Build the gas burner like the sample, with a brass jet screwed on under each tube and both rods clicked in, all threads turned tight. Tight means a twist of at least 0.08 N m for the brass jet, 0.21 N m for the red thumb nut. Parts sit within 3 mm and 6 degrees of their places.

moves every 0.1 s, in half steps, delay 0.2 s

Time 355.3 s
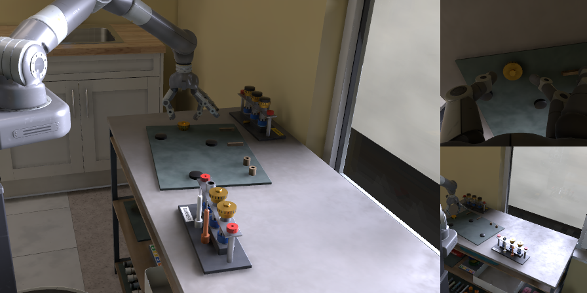C525 R480674694503600500600497505068t500453676i530624657m500544678r470625657e410557640

R500526498
R500532498t500505500m500495500
R500528500t500505500m500495500
R500522500t500505500m500495500
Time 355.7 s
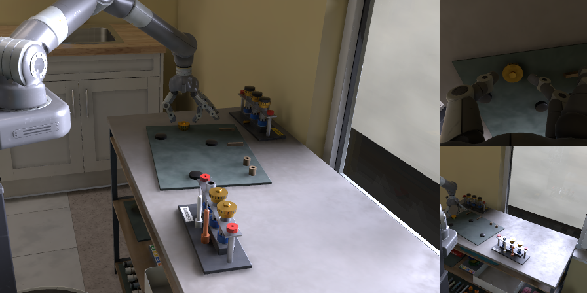C525 R480679694503600500600497504059t500457676i530624657m500540678r470625657e410560641

R500516500t500505500m500494500
R500510500t500505500m500494500
Rt500505500m500494500
Rt500505500m500494500
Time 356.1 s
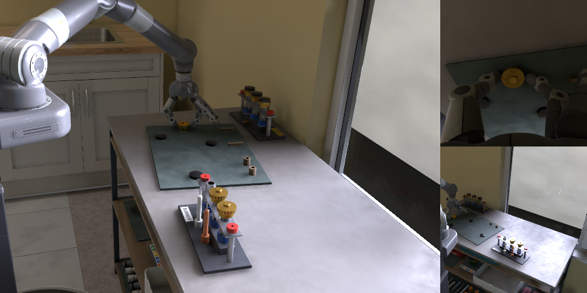C525 R480682694503600500600497505048t500462676i530624657m500534678r470625657e411562642

Rt500502499m500497499
Rt500505498i500497503m500492497r500497503
Rt500509498i500493505m500486496r500493506
Rt500510498i500493506m500485496r500493506
R501484494t500510498i500492506m500485496r500492506
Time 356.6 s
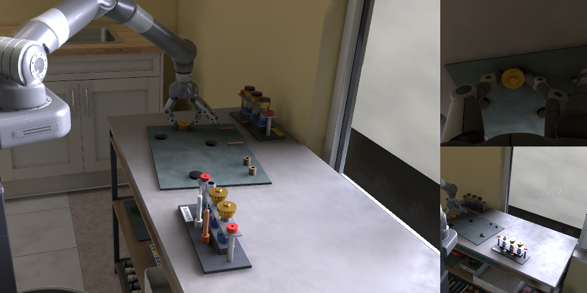C525 R480682694503600500600497505043t500464676i530622659m500531678r470623659e411562642

R502464486i500492506m500485496r500492506
R507460459i500492506r500492506e490456486
R512468425i500492505r500492505e495446479
R518474406i500492505r500492505e503440472
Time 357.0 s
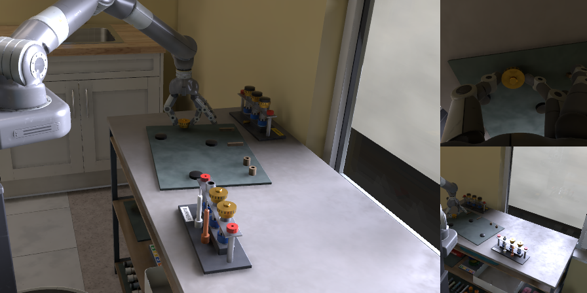C525 R481677690504600500600496505043t500465676i530612666m500531678r470613666e410556640

R520476400i500492505r500492505
R519478398i500492505r500492505
R517478397i500492504r500493504
R517478397i500493504
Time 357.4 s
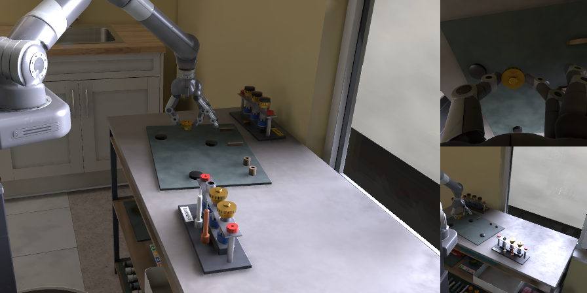C525 R485672668504600501600496505043t500465676i530603672m500531678r470604672e412543633

R519478398
R519478400i500496502r500498501
R519478400
R519478400e514468462
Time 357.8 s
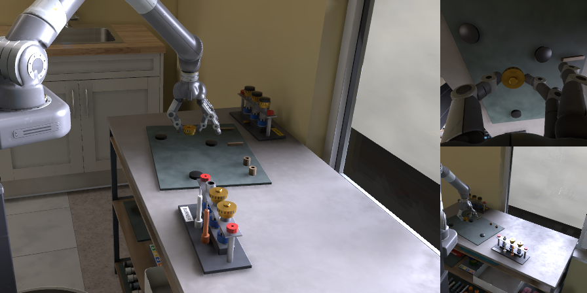C525 R489667646504600501600496505043t500465676i530596676m500531678r470599675e416532623

R517478399
R517478399
R519476398
R519478398
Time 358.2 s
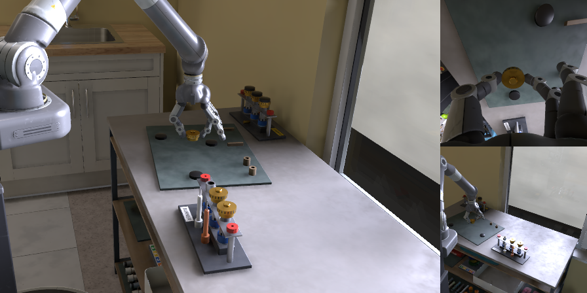C525 R493663623504600501600496505043t500465676i530594677m500531678r470598675e420525613

R519478400
R517478399
R519478400
R519478398
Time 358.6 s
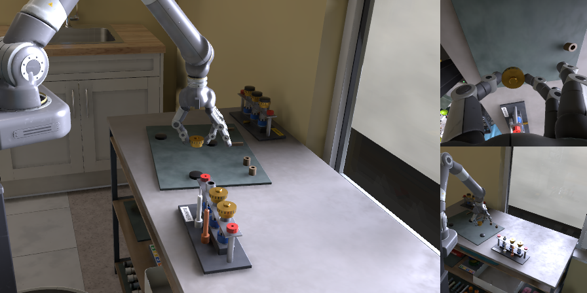C525 R497658601504600501600496505043t500465676i530594677m500531678r470598675e424519602

R519478400e519488461
R517478399
R517478399
R519478398
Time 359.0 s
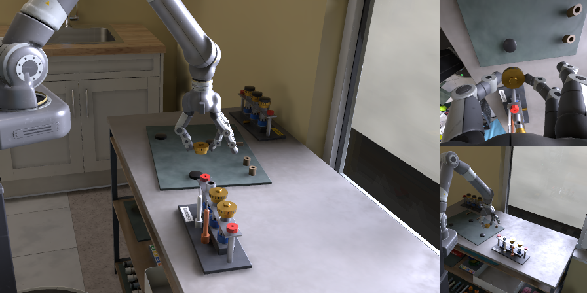C525 R501653579503600501600497505043t500465676i530594677m500531678r470598675e429516592

R519478400
R519478400
R519478400
R518480402
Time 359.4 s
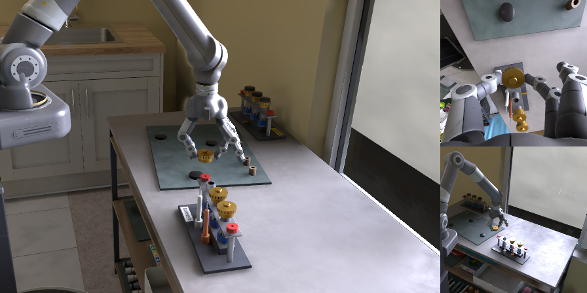C525 R505649556503600501600497505043t500465676i530594677m500531678r470598675e433514582

R518484406
R511504433498500500500
R505526468e527518494
R501528494e519516505
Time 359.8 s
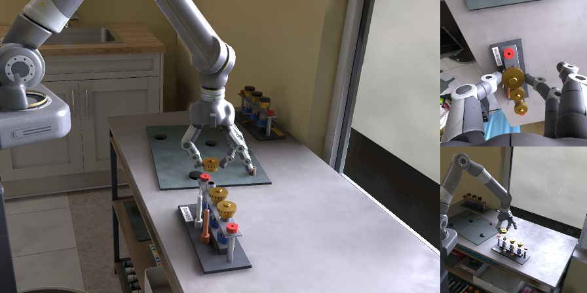C525 R508646537503600500600497505043t500465676i530594677m500531678r470598675e438515573

Re508508503
hold
hold
hold
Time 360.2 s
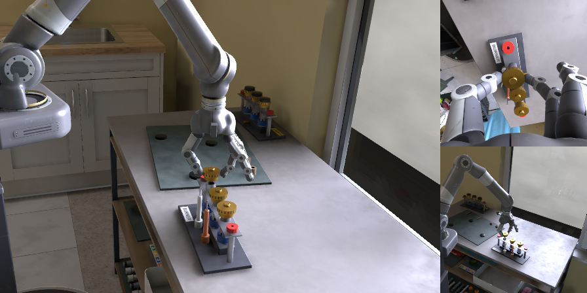C525 R508650536503600500600497505043t500465676i530594677m500531678r470598675e441517574

hold
R500500500
R500502500
R500506502
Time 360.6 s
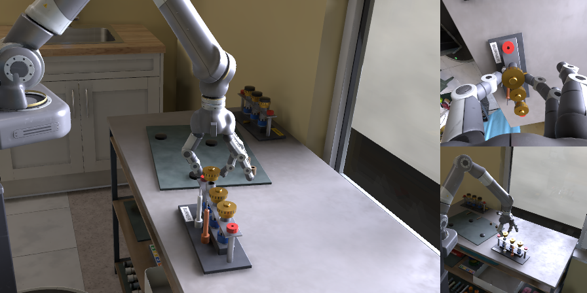C525 R508650536503600500600497505043t500465676i530594677m500531678r470598675e441517574

R500508502
R500508500
R500508500
R500508500
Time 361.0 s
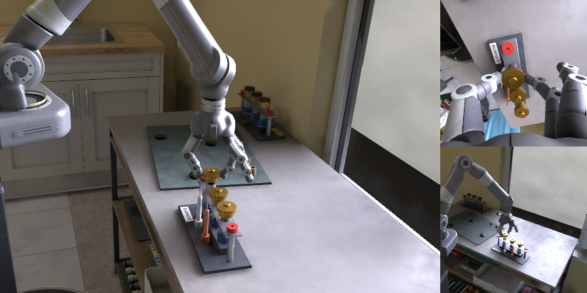C525 R508652536503600500600497505043t500465676i530594677m500531678r470598675e442518574

R500508500
R500508500
R500508500
R500508500
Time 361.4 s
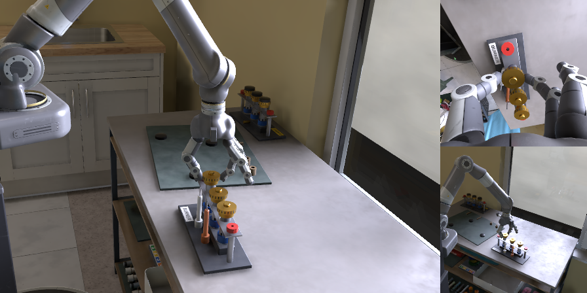C525 R508654536503600500600497505043t500465676i530594677m500531678r470598675e443519574

R500508500
R500508500
R500508500
R498506500
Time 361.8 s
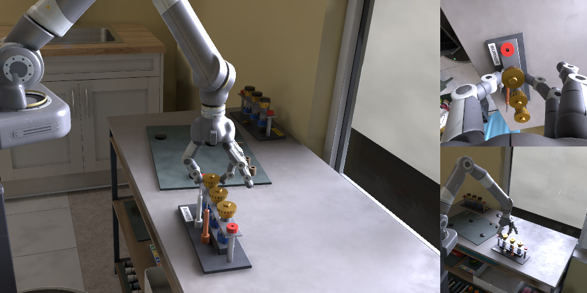C525 R508656536503600500600497505043t500465676i530594677m500531678r470598675e444520573

R500498500
hold
R500500500
hold
hold
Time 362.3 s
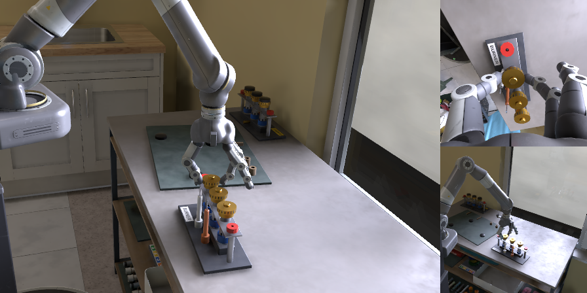C525 R508657536503600500600497505042t500465676i530594677m500531678r470598675e444520573

hold
Rt500509498m500486497r500499500
Rt500504499m500494499
Rt500499500m500501500r500501500
Rt500498500m500502500r500501500
Rt500497500m500503500
Rt500496500m500503500
Rt500494500i500511494m500506500r500510494
Rt500496500i500519490r500515491
Ri500523486r500516490
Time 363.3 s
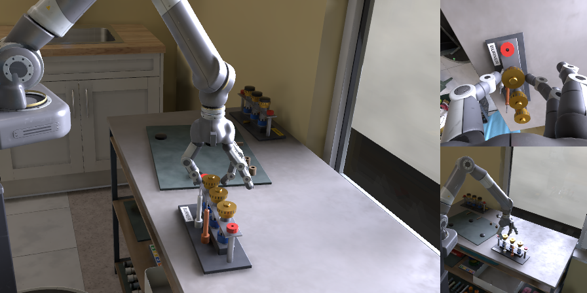C525 R508657536503600500600497505052t500461676i530596676m500535678r470600675e444520573

Ri500516489r500514490
R500498500r500511491
R500490500r500509492
R500478500i500505496r500506495
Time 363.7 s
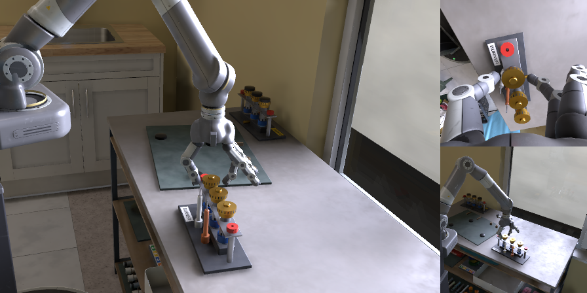C525 R508656536503600500600497505057t500459676i530615665m500539678r470618663e444520573

R498468500r500504497
R498466500i500506495
R500476500i500505496
Ri500505496
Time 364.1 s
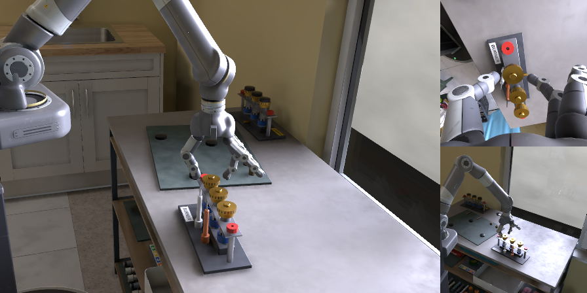C525 R508650536504600500600496505057t500459676i530618663m500539678r470625657e441517573

Ri500505496
R500500500i500505496
hold
Rt500496502m500505501
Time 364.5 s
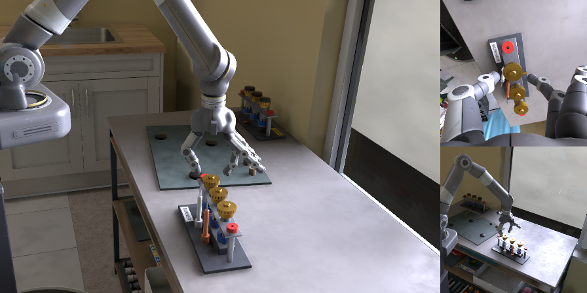C525 R508649536503600500600497505057t500458676i530623659m500539678r470625657e440516573

Rt500485505m500519504
Rt500467505i500502498m500536503
Rt500457500m500539500
Rt500463496m500534496
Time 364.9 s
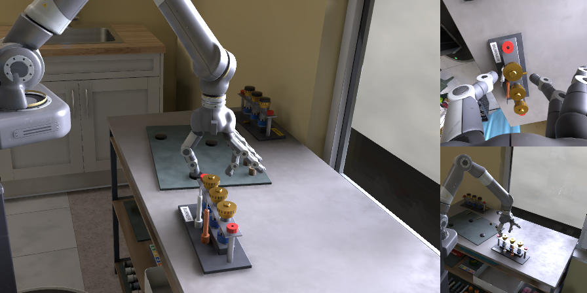C525 R508649536503600500600497505088t500445680i530623659m500557682r470625657e440516573

hold
Rt500488496i500503497
Rt500494498
Rt500498499i500502498m500499500
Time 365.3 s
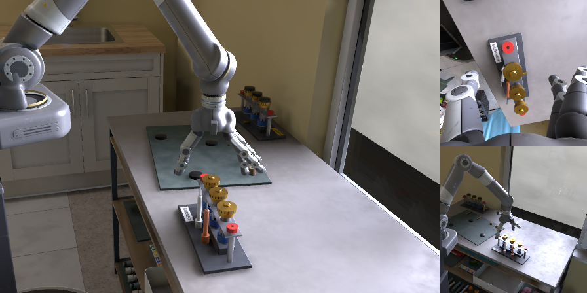C525 R508649536503600500600497505152t500411677i530623659m500590679r470625657e440516573

R499502506t500508499m500490499
R498504514t500511500m500489500
R494508521t500511499m500490499
R493510527502500502500t500509499m500489499
